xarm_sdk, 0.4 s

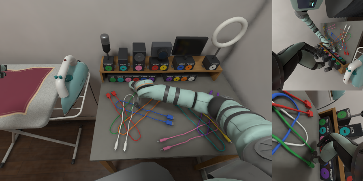R 554 -195 20, 26 -36 -90, 88 48 7, 10, tips 15 23 91, 15 56 92, 5 37 63. L 406 190 406, 64 -31 -70, 44 90 0, 20, tips 13 -23 105, 18 -55 105, 4 -56 105. Base. Head -19 46. Camera 120 -25 607, 57 -22 -79, -32 -95 3
right.set_servo_cartesian([554.2, -195.3, 20.1, 175.8, 26.0, 116.8])
right.set_gripper_position(107)
right.move_thumb(14.6, 23.4, 90.8)
right.move_index(14.7, 55.6, 91.9)
right.move_middle(5.3, 36.6, 62.6)
left.set_servo_cartesian([406.3, 190.2, 406.4, -179.7, 45.3, 154.2])
left.set_gripper_position(211)
left.move_thumb(12.9, -23.0, 104.7)
left.move_index(17.7, -55.5, 105.3)
left.move_middle(3.6, -55.8, 105.4)
base.move(0.0, 0.0, 0.0)
head.move(-19.0, 46.5)

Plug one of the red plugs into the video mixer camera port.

right.set_servo_cartesian([553.5, -195.0, -3.0, 175.8, 26.0, 116.8])
right.set_gripper_position(110)
right.move_thumb(14.5, 23.5, 91.0)
right.move_index(14.7, 55.7, 91.9)
right.move_middle(5.5, 36.2, 62.2)
left.set_servo_cartesian([406.2, 190.2, 406.5, -179.7, 45.3, 154.2])
left.set_gripper_position(215)
left.move_thumb(12.8, -22.7, 104.8)
left.move_index(17.7, -55.5, 105.5)
base.move(-0.1, 0.1, 0.0)
